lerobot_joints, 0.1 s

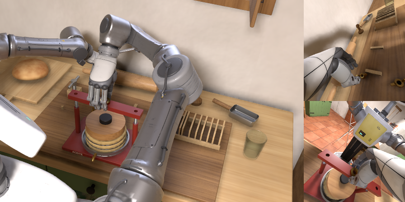R joints 107 28 -101 59 -35 106 46, 566 5 198, 0 -1 -100, -100 -3 0, 28, tips 15 29 134, 24 73 136, 6 73 135, -11 73 132. L joints 90 46 -90 76 102 -41 0, 807 126 78, 0 0 -100, -69 72 0, 31, tips 15 -27 134, 25 -74 136, 7 -74 135, -11 -75 131. Torso joints 654. Base. Camera -257 -379 929, 75 21 -62, 33 -94 7
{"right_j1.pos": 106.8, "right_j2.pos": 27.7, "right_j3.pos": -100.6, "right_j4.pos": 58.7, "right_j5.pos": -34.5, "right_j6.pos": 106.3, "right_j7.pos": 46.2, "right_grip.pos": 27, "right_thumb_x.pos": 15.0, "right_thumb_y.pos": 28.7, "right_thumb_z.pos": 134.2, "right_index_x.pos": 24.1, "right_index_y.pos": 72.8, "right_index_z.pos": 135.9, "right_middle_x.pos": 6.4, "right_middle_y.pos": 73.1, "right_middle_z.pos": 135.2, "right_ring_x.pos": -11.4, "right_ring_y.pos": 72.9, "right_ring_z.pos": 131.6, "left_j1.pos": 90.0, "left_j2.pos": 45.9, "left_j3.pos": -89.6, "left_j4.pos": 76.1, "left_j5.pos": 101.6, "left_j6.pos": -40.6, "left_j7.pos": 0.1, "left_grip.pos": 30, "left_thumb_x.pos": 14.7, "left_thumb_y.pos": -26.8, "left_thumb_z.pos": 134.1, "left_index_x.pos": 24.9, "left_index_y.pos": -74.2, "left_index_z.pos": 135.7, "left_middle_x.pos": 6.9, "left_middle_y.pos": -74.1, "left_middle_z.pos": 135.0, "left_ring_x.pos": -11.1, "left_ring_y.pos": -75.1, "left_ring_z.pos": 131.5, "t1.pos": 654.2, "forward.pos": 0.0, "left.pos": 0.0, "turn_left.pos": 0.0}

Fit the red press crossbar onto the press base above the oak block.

{"right_j1.pos": 106.9, "right_j2.pos": 27.2, "right_j3.pos": -100.9, "right_j4.pos": 58.0, "right_j5.pos": -34.7, "right_j6.pos": 107.2, "right_j7.pos": 45.9, "right_grip.pos": 13, "right_thumb_x.pos": 16.0, "right_thumb_y.pos": 62.7, "right_thumb_z.pos": 121.2, "right_index_x.pos": 23.0, "right_index_y.pos": 52.0, "right_index_z.pos": 129.3, "right_middle_x.pos": 5.8, "right_middle_y.pos": 63.6, "right_middle_z.pos": 132.0, "right_ring_x.pos": -11.3, "right_ring_y.pos": 67.5, "right_ring_z.pos": 130.4, "left_j1.pos": 90.0, "left_j2.pos": 46.0, "left_j3.pos": -89.6, "left_j4.pos": 76.2, "left_j5.pos": 101.6, "left_j6.pos": -40.6, "left_j7.pos": 0.1, "left_grip.pos": 30, "left_thumb_x.pos": 14.8, "left_thumb_y.pos": -26.5, "left_thumb_z.pos": 133.8, "left_index_x.pos": 24.9, "left_index_y.pos": -74.4, "left_index_z.pos": 135.7, "left_middle_x.pos": 7.0, "left_middle_y.pos": -74.5, "left_middle_z.pos": 135.1, "left_ring_x.pos": -11.1, "left_ring_y.pos": -75.2, "left_ring_z.pos": 131.5, "t1.pos": 654.5, "forward.pos": 0.1, "left.pos": 0.1, "turn_left.pos": 0.0}
